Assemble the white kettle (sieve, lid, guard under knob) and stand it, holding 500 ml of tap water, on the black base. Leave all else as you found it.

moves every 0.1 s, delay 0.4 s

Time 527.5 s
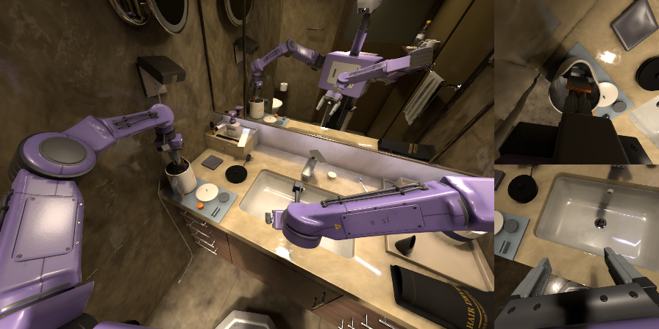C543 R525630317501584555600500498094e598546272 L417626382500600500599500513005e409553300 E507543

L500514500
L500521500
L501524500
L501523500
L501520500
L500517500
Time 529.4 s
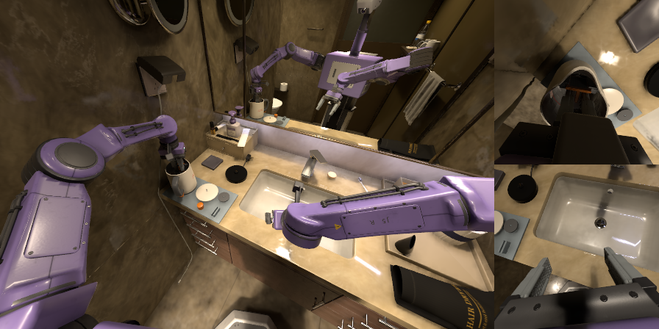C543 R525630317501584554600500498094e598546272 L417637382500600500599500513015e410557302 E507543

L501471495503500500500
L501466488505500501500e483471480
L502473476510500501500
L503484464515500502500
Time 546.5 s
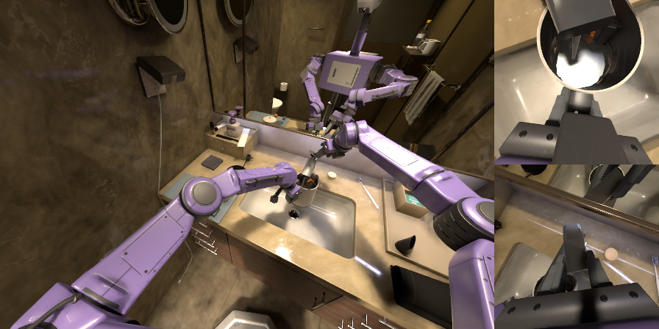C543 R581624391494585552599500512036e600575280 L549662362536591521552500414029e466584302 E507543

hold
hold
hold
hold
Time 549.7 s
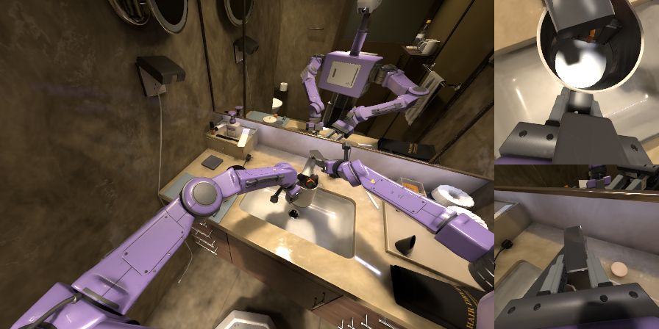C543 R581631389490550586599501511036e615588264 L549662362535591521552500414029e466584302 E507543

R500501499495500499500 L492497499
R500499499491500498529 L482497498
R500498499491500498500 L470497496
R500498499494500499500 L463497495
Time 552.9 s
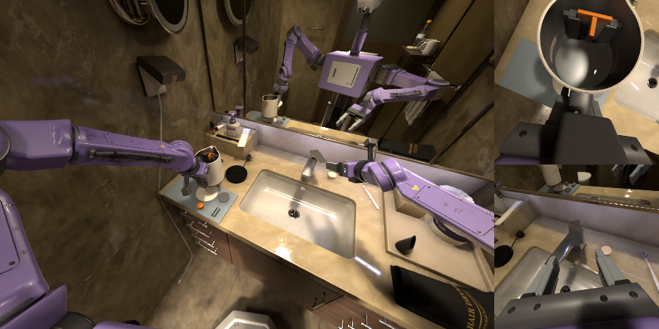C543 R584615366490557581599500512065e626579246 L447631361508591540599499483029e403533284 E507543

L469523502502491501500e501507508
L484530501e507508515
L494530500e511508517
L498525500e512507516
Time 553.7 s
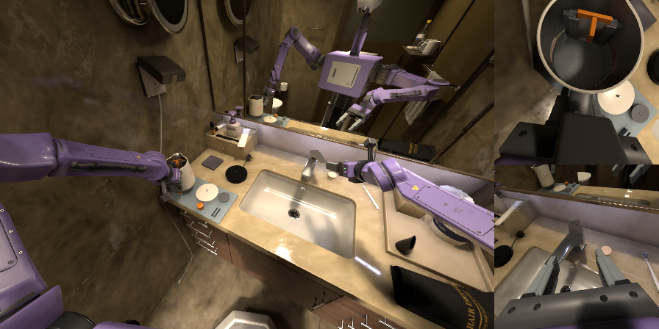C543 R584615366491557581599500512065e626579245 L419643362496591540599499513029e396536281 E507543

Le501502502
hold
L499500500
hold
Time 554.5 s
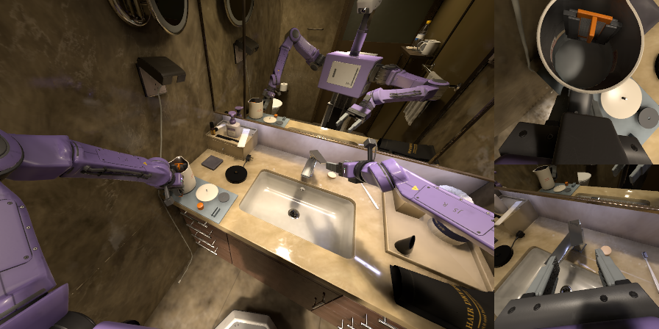C543 R584615367490557581599500512065e625579246 L418648363495591542599500513029e399538286 E507543

hold
hold
L499501501500500500521
L499499500
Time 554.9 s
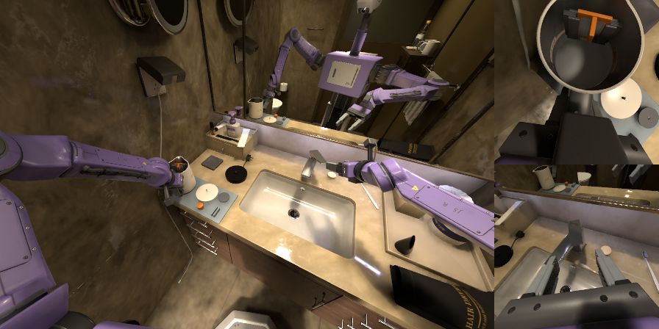C543 R584615367490557581599500512065e625579246 L418648363495591542599500513029e399538285 E507543

L500491497
L501480492
L502468485e490483475
L503459481500499500516e488480467
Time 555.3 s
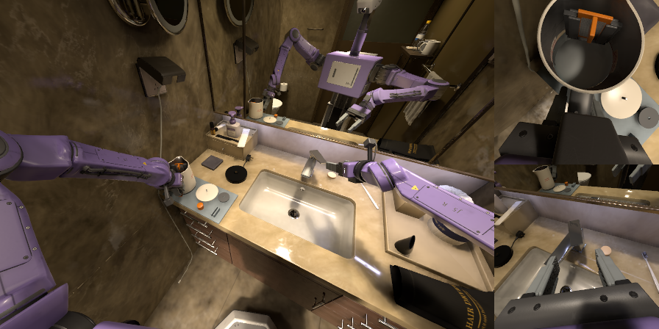C543 R584615367490557581599500512065e625579246 L418648363494591542599500513049e399538286 E507543

L505455479499498500500e489480465
L509456480498496499500
L518471488495491497500
L527488496493486496500
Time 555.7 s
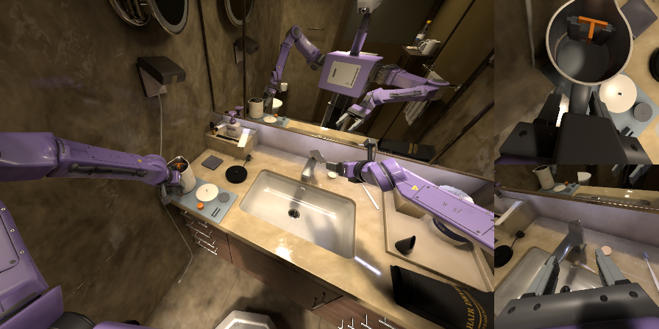C543 R584615367490557581599500512065e625579246 L418641360495591542599500513064e398535282 E507543

L535503504490482495500
L538510508489480494500e532504531
L540514509489479494500e531509533
L540516508490479494500
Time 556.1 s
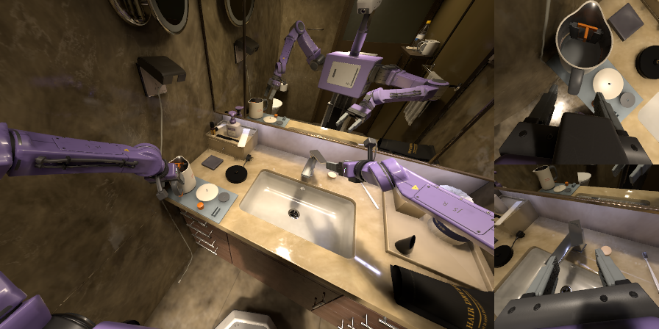C543 R584615367490557581599500512065e626579247 L422628354494592539598498519066e396528272 E507543

L541519508490480494500
L542522508490480494500
L545526509490480493500
L546530510490479493500
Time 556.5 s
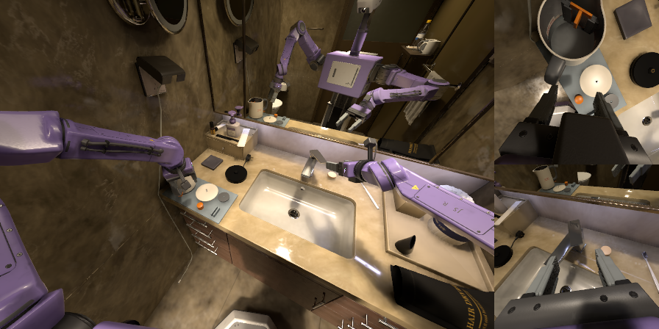C543 R584615367491557581599500511065e625579246 L434631356492596526591496541066e406528280 E507543

L546532510490480493500e531533531
L543532509491481494500e528535527
L534526507493485495500
L525519505495489497500
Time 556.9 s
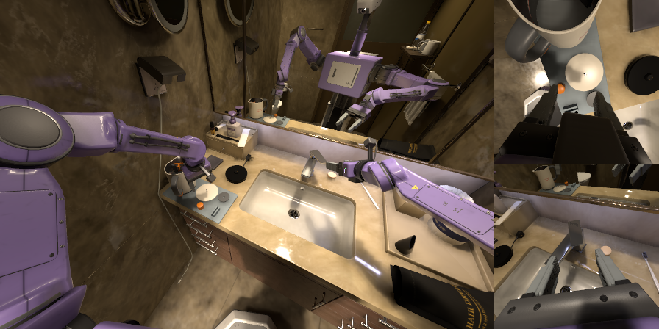C543 R584615367491557581599500511065e625579246 L449639359494599513578497562066e418534292 E507543

L514510503
hold
hold
hold
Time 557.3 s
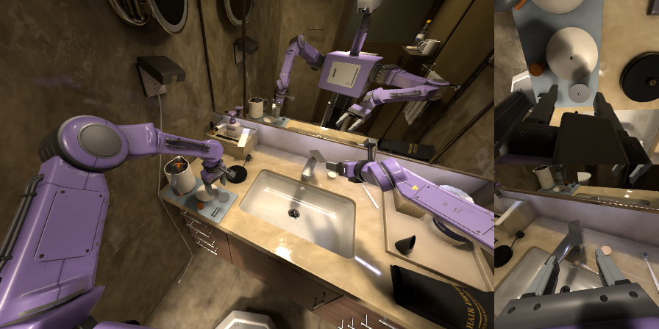C543 R584615367491557581599500511065e625579246 L462649362499600501563500577066e428545301 E507543

hold
hold
hold
L499499500
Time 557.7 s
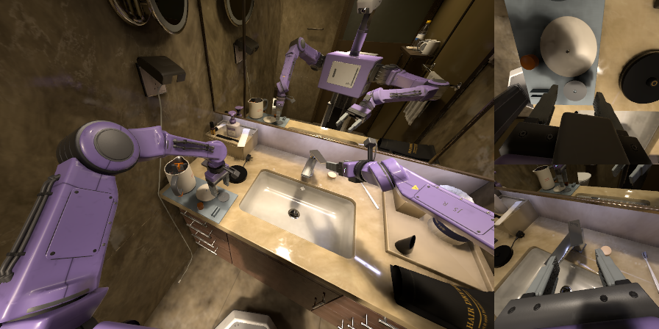C543 R584615367490557581599500512065e625579246 L465651363500600500561500579066e430548303 E507543

hold
hold
hold
L503508498
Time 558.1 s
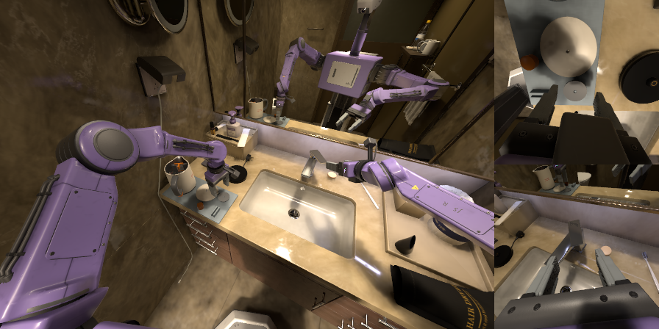C543 R584615367490557581599500512065e625579246 L465651363500600500561500579066e430548303 E507543

L507516495
L509524493
L509525494
L506523496
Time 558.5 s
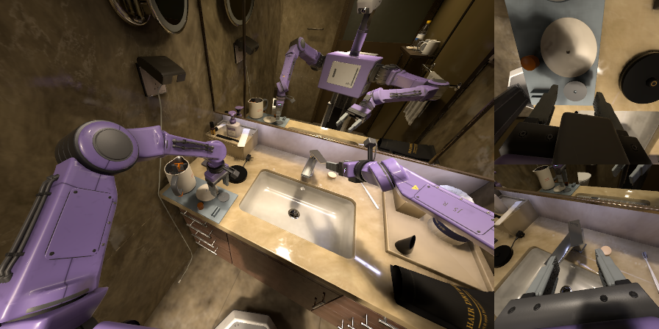C543 R584615367490557581599500512065e625579246 L464650363500600500561500579066e430548303 E507543

L503519498
L501512499
hold
hold
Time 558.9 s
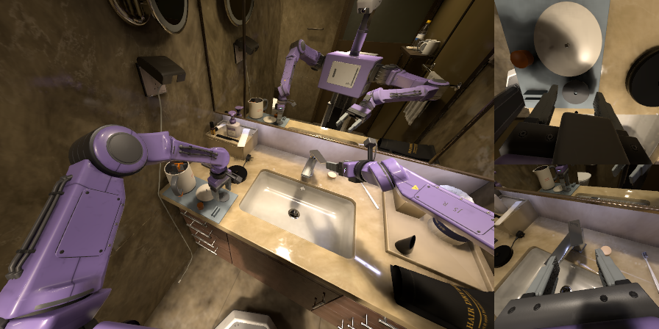C543 R584615367490557581599500512065e625579246 L467658361500600500561500579066e433550304 E507543

hold
L500500500500500500460
L500500500500500500460
L500500500500500500460
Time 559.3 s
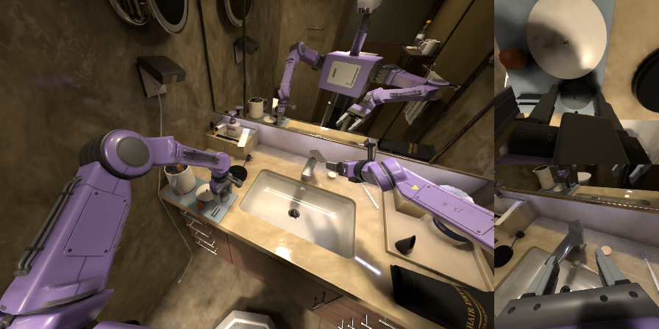C543 R584615367490557581599500512065e625579246 L468662361500600500561500579066e434553305 E507543

L500500500500500500490
L500500500500500500490
L500500500500500500490
hold
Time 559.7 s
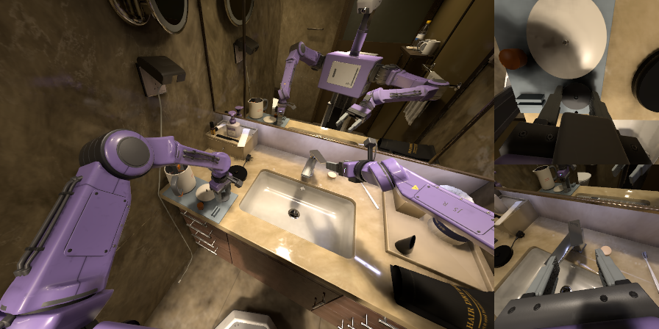C543 R584615367490557581599500512065e625579246 L468662361500600500561500579049e434553305 E507543

hold
hold
hold
L500491500
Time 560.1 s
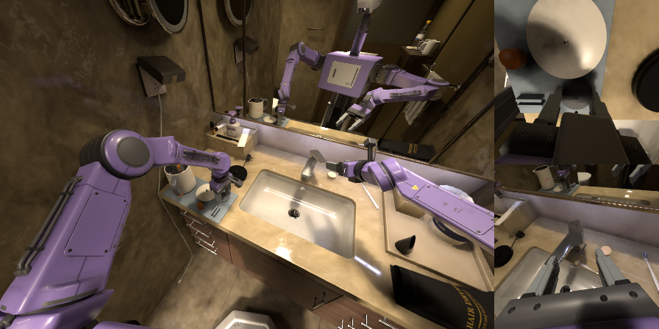C543 R584615367490557581599500512065e625579246 L468662361500600500561500579049e434553305 E507543

L498482500500501500500e492490496
L490477503500505500500
L480480506500510500500
L468487511500516500500
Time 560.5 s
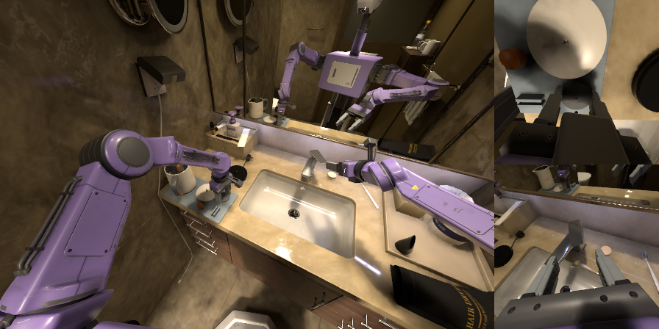C543 R584615367490557581599500512065e625579246 L468662361500600500561500579049e434553305 E507543

L462494514500520500500
L459499515500522500500
L461501514499521500500
L469501511500516500500
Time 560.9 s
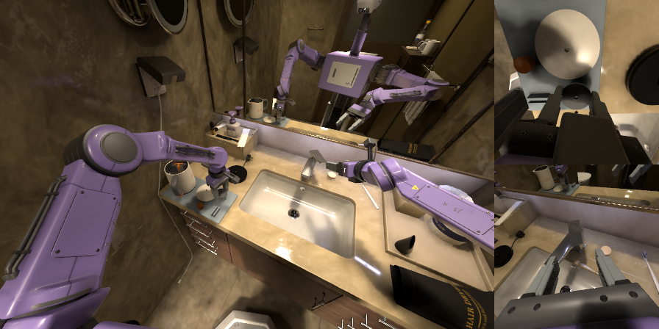C543 R584615367490557581599500512065e625579246 L464655362500600500566500575049e430550304 E507543

L477501507500512500500
L488501503
R500500500
L499499501
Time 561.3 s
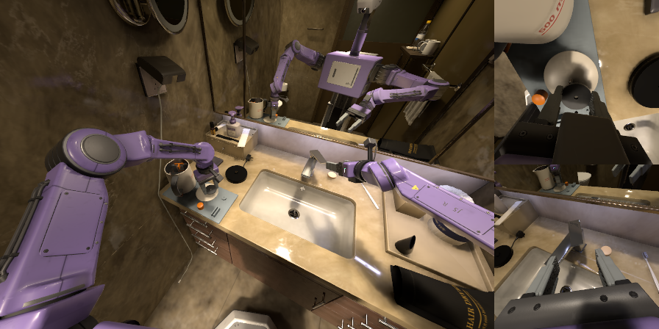C543 R584615367490557581599500512065e625579246 L451655366500600500582500557049e422552304 E507543

hold
hold
L500500500
hold
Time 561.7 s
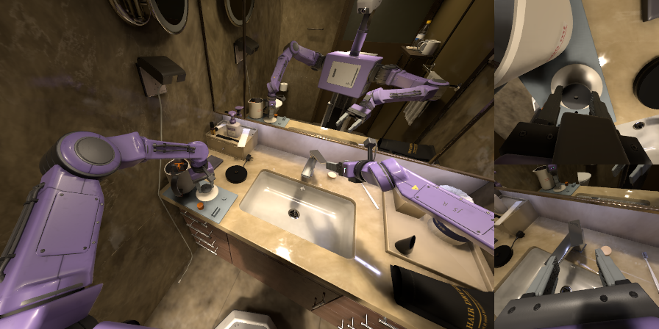C543 R584615367490557581599500512065e625579246 L447655368500600500586500550049e418554303 E507543

hold
L501500499
hold
hold
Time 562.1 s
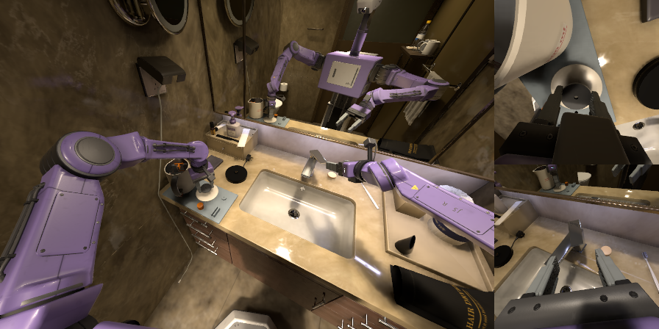C543 R584615367490557581599500512065e625579246 L447655368500600500586500550049e418554303 E507543

L500500500
hold
hold
L500501500
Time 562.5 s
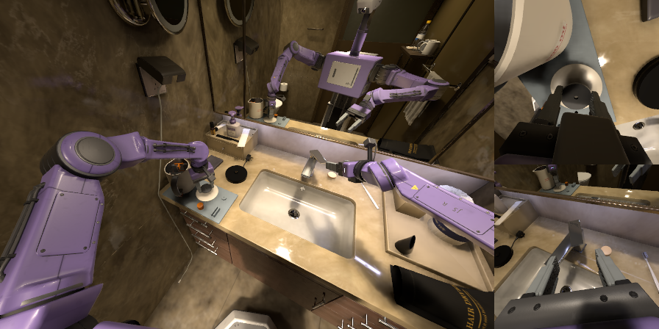C543 R584615367490557581599500512065e625579246 L447655368500600500586500550049e418554303 E507543

L500503500
L501506500
L500507500e499506502
L500508500e499506502
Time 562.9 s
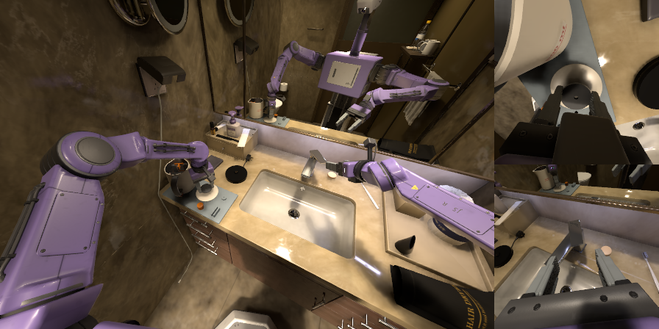C543 R584615367490557581599500512065e625579246 L447655368500600500586500550049e418554303 E507543

L500507500e499506502
L500507500e500505502
L500507500
L500507500
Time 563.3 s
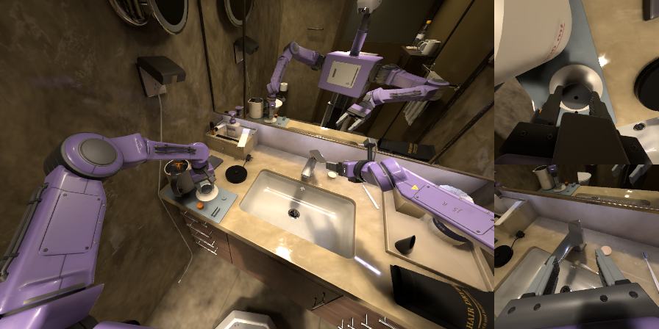C543 R584615367490557581599500512065e625579246 L447657368500600500586500550049e418555304 E507543

L500507500
L500506500
L500500500
hold
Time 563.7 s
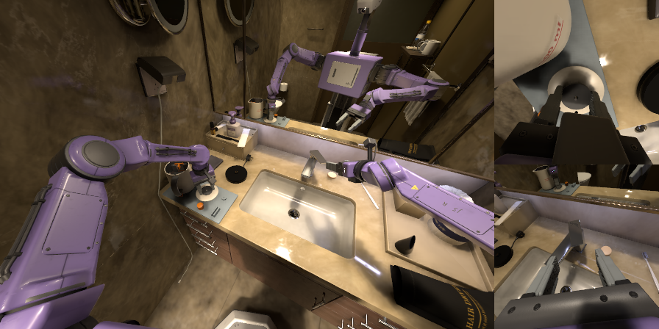C543 R584615367490557581599500512065e625579246 L447659368500600500586500550049e418557305 E507543

hold
hold
hold
hold
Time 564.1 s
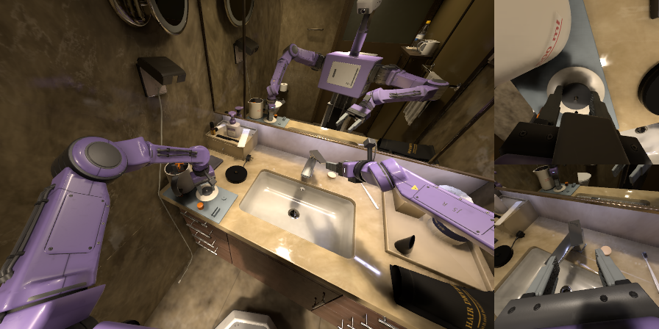C543 R584615367490557581599500512065e625579247 L447660368500600500586500550049e418558305 E507543

L499500499500500500515
hold
hold
L500498500
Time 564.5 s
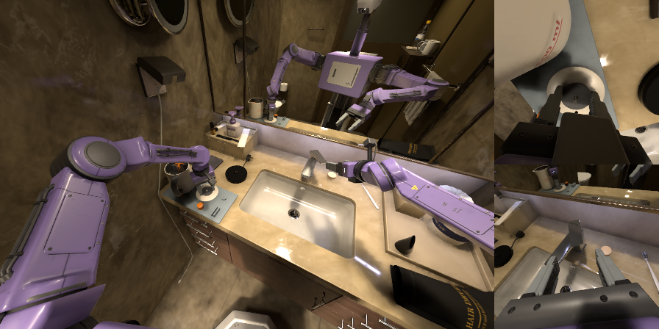C543 R584615367490557581599500512065e625579246 L447660368500600500586500550049e418558305 E507543

L500490500
L500481499500501500478
L498477492500506500500
L496477483500511500500
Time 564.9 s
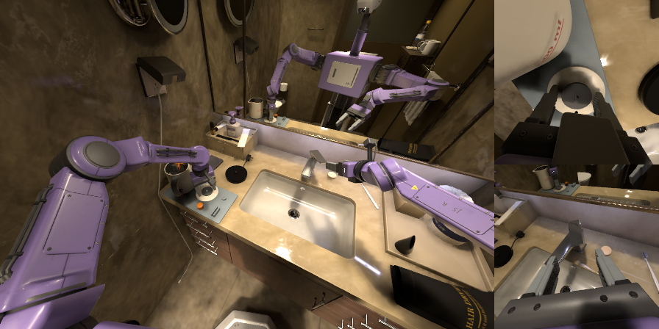C543 R584615367490557581599500512065e625579246 L447660368500600500586500550064e418557305 E507543

L493485474500517500500
L491492468500520500500
L491498467500521500500e475488485
L491499468499521500500
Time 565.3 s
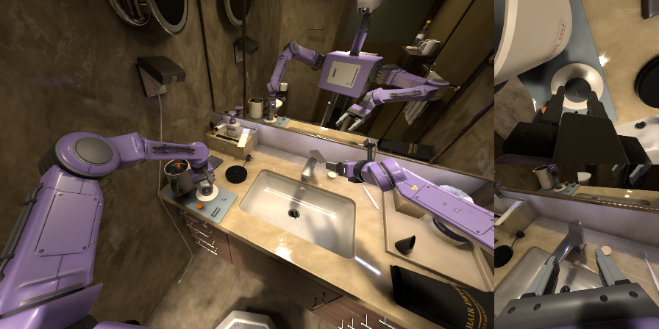C543 R584615367490557581599500512065e625579246 L447655367500600500588500548042e417554303 E507543

L494500475499517500500
L495500482499512500500
L497500490
hold
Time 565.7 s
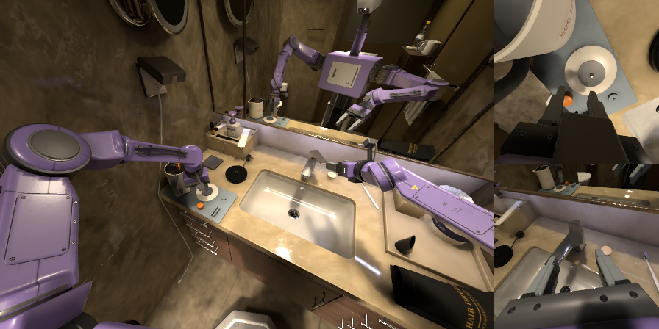C543 R584615367490557581599500512065e625579246 L444652357500600501596500527042e411548298 E507543

L500500499500501500500
hold
hold
hold
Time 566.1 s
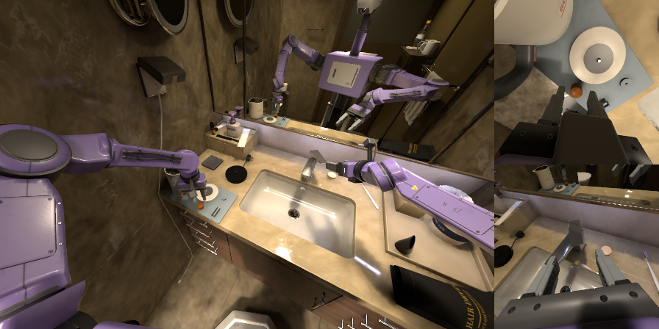C543 R584615367490557581599500512065e625579246 L442652351500600500599500514042e405546295 E507543

L501507496
L502515493
L503521492
L503523493
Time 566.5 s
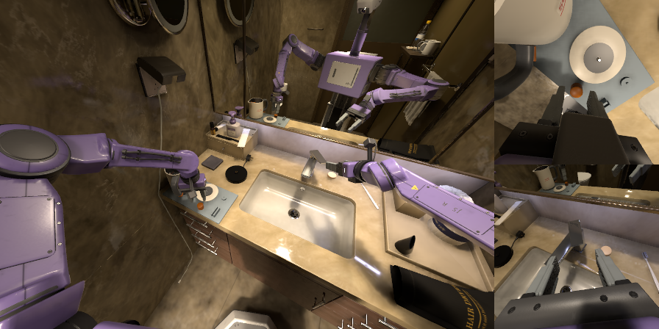C543 R584615367490557581599500512065e625579246 L442652351500600500599500513042e405546295 E507543

L502521495
L501518497
L500511499
L500506500
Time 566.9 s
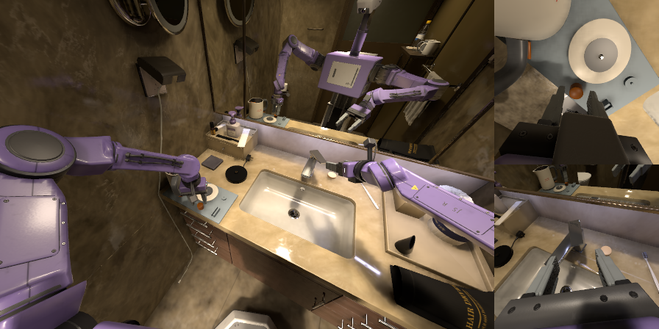C543 R584615367490557581599500512065e625579246 L443656349500600500599500513042e406547296 E507543

hold
hold
hold
L500500500500500500460
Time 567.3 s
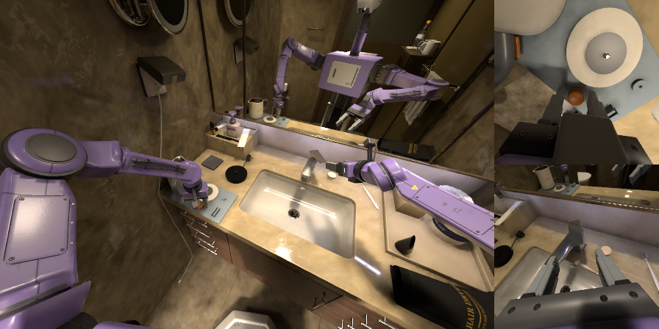C543 R584615367490557581599500512065e625579246 L443662348500600500599500513042e408550298 E507543

L500500500500500500460
L500500500500500500472
hold
hold
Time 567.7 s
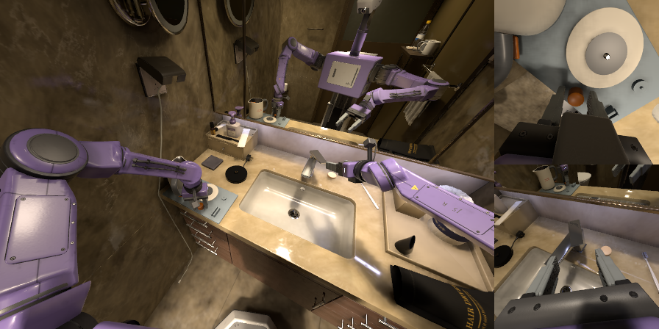C543 R584615367490557581599500512065e625579246 L443662348500600500599500513041e408550298 E507543

hold
hold
hold
L500491500e496497497
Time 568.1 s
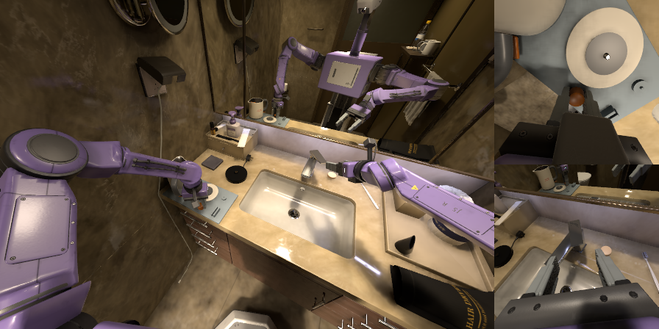C543 R584615367490557581599500512065e625579246 L443662348500600500599500513027e408550298 E507543

L500481501e495491493
L500472503500497500500e495488491
L501471506500493500500e499488493
L503479513500487501500e506493499
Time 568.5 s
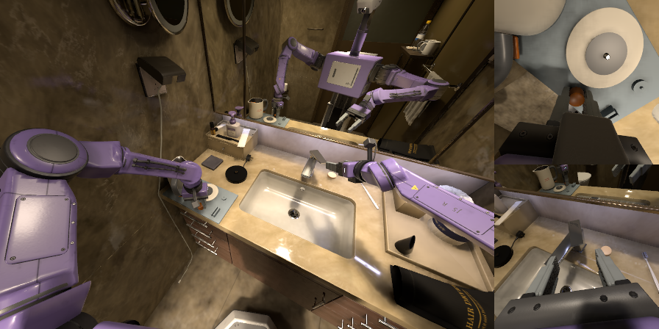C543 R584615367490557581599500512065e625579246 L443662348500600500599500513027e408550298 E507543

L504489520500482501500
L505497525500479500500
L505501526500478500500
L505502526500477500500
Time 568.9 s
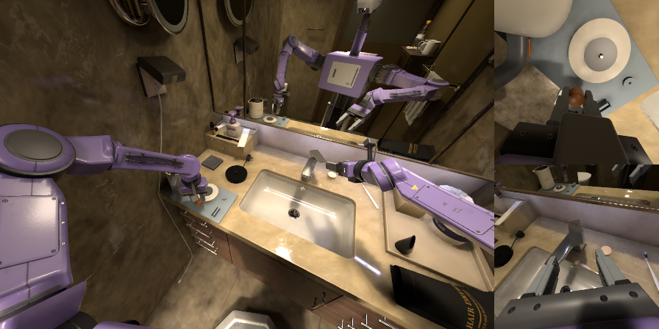C543 R584615367490557581599500512065e625579247 L444654349500600500598500517027e406546296 E507543

L505502526500477500500
L504502525501478500500
L504502523501480500500
L503501518501484500500
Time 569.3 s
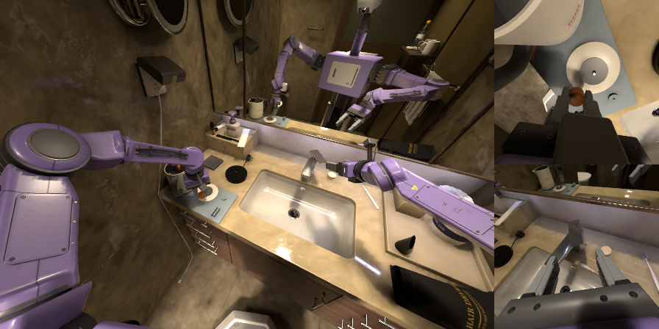C543 R584615367490557581599500512065e625579246 L445652357500600500592500540027e411547298 E507543

L502500512500489500500
L501500507500494500500
hold
hold
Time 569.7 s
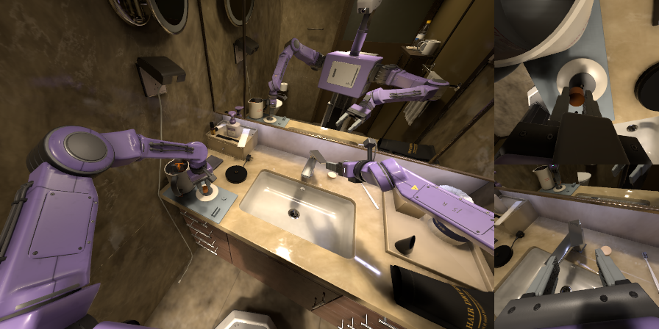C543 R584615367491557581599500511065e625579246 L446653365500600500579501562027e417550302 E507543

hold
hold
L500502500
L500504500
